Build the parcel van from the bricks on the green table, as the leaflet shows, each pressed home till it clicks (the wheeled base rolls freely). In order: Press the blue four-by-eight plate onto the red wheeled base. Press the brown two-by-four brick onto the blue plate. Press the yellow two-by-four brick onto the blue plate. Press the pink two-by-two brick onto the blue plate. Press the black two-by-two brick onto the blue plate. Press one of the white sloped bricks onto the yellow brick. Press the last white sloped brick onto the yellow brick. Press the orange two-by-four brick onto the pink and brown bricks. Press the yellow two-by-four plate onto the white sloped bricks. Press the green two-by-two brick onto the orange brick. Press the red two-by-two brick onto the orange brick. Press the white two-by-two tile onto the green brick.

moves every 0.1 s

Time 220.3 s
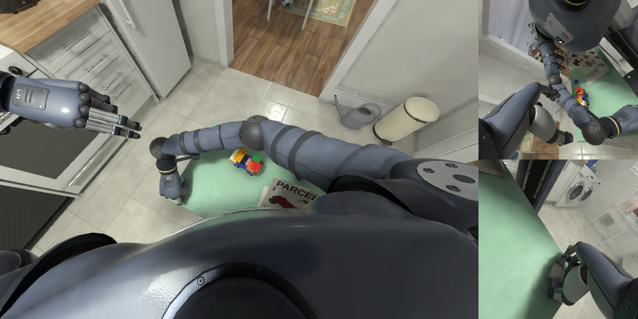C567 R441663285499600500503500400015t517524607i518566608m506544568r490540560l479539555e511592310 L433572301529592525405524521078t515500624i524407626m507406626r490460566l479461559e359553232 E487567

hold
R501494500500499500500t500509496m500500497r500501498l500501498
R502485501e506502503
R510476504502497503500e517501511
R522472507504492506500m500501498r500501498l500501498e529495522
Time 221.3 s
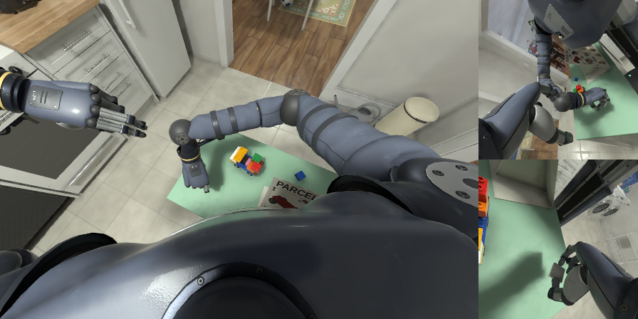C567 R467644294482598511534516407016t518525607i518566609m506545563r490543556l478542551e537585325 L434577304527593525404523517078t515500624i524407626m507406626r490460566l479461559e360555234 E487567

R549483518504482500500e536482515 L509534525497490501500
R549482519503482498500e534480513 L509539529497489500500
R549482519502482496500e531473513 L509541531497487500500
R548483519501482494500e528472511 L508543531496486499500
R547483519500482493500e526476507 L507544531496485498500
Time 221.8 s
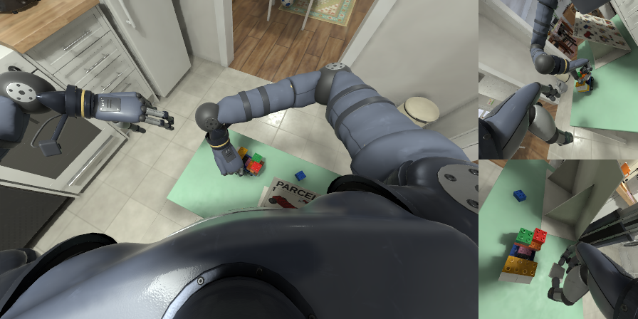C567 R493634303483598510563518425016t518525607i518566609m506545563r490543556l478542551e556573332 L439598320522595523403525493078t515500624i524407626m507406626r490460566l479461559e362565244 E487567

R545485519499483491500e524481504 L505543530496484497500
R544487518497484490500e521478504 L504541528496483495500
R539494516496485490500e514478504 L504536523495483494500
R532502514496487490500e506479504 L503531518494483493500
R521510510497492492500e498489502 L502525513494484492500
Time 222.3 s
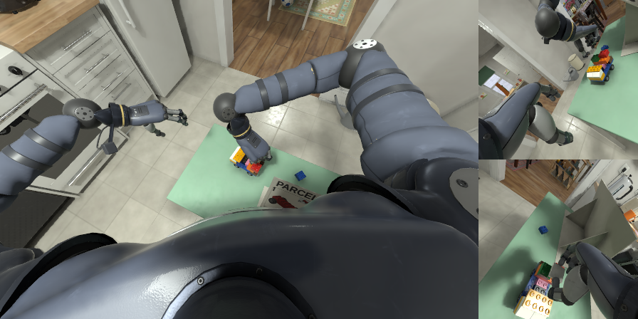C567 R514631311497600501583503444016t518525607i518566609m506545563r490543556l478542551e566562334 L442618333526595520413532462078t515500624i524407626m507406626r490460566l479461559e366575249 E487567

R509515505498497495500e496499501 L503520508493485491500
R502513501499499498500e496505500 L506514502492486491500
R500506500 L510509497491487491500
L517504491489488491500
L524501486487489492500
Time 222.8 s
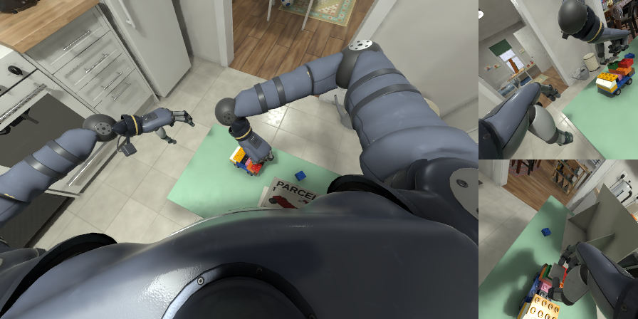C567 R515635312500600500584500445016t518525607i518566609m506545563r490543556l478542551e564562334 L448624331538592510432535436078t515500624i524407626m507406626r490460566l479461559e368579247 E487567

L533499484486491494500
L543499483485492496500
L549502484485493499500
L552505487486494501500
L553508491488495503500
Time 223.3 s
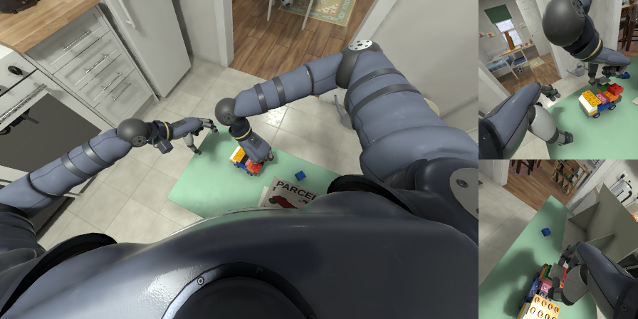C567 R515635312500600500584500445016t518525607i518566609m506545563r490543556l478542551e564562334 L473625322540591491442518421078t515500624i524407626m507406626r490460566l479461559e374585257 E487567

L553512494489496505500
L549515497491497506500
L543517499493497506500
L532517499495498504500
L520515500497499503500
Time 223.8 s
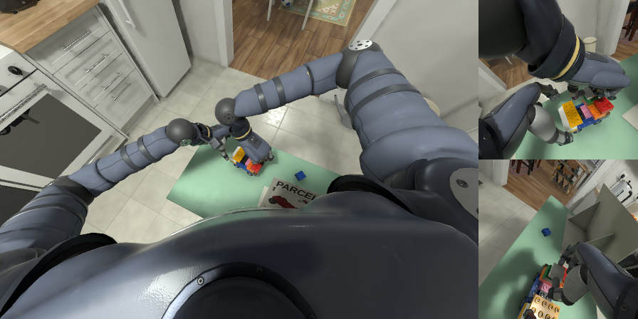C567 R515635312500600500584500445016t518525607i518566609m506545563r490543556l478542551e564562334 L495633320532592480445501416078t515500624i524407626m507406626r490460566l479461559e393599272 E487567

L509510500
hold
hold
L500509500
L500519500
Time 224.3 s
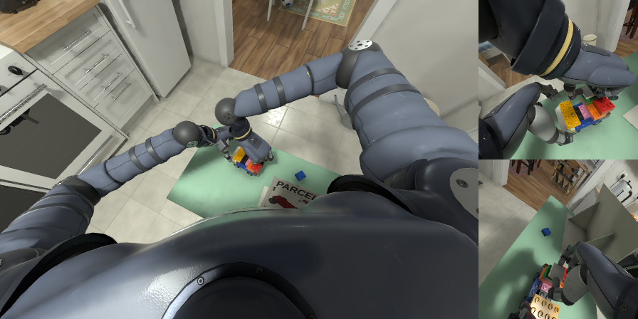C567 R515635312500600500584500445016t518525607i518566609m506545563r490543556l478542551e564562334 L496637320531593480445500416078t515500624i524407626m507406626r490460566l479461559e396601272 E487567

L500524499
L500524499
L500521500
L500515500
L500507500500499500500
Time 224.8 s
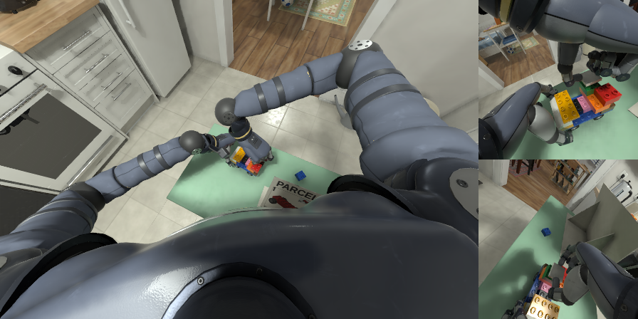C567 R515635312500600500584500445016t518525607i518566609m506545563r490543556l478542551e564562334 L496648320531593479445500416078t515500624i524407626m507406626r490460566l479461559e397604269 E487567

L500502500
hold
Lt500496500i500504500m500504500
Lt500488500i500512500m500512500
hold
Lt500497500i500501500m500501499
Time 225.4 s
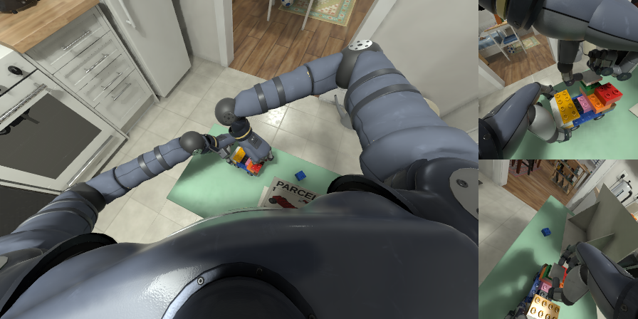C567 R515635312500600500584500445016t518525607i518566609m506545563r490543556l478542551e564562334 L496649320532593480446500416061t515492625i524416626m507416626r490460566l479461559e398605269 E487567

Lt500492500i499502500m500501499r500500498l500500499
Lt500484499i499506500m499505499r500500497l501500497
Lt501481498i499509500m499508499
Lm500508499r500500497l501499497
Lt502480497i499512499m500512498r500500497
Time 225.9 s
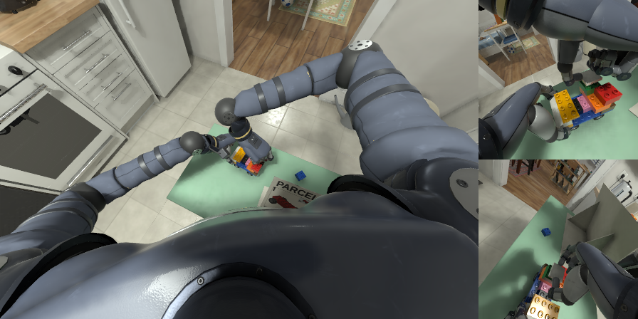C567 R515635312500600500584500445016t518525607i518566609m506545563r490543556l478542551e564562334 L496649320532593480446500416059t515489624i524415626m506415625r490460563l479461557e398605269 E487567

Ll500500498
Lr500500497l500500498
hold
Lr500499497l500499498
hold
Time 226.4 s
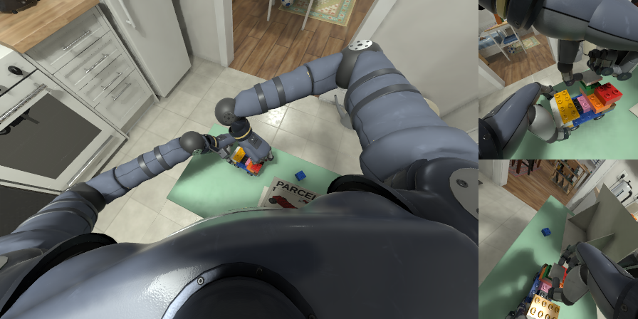C567 R515635312500600500584500445016t518525607i518566609m506545563r490543556l478542551e564562334 L496649320532593480446500416058t515489624i523416625m506416625r490459558l479460553e398605269 E487567

R501502499502500499500
R501504499503499498500 Lr499499498l500499499
R500505499502499498500
R500505499
R500504500
